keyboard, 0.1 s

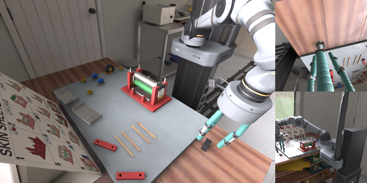R 253 406 311, -12 99 12, -33 8 -94, 60. Base. Camera 467, 2 60 80, 100 -3 0

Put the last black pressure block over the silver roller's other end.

> d3 f3 s3 q1
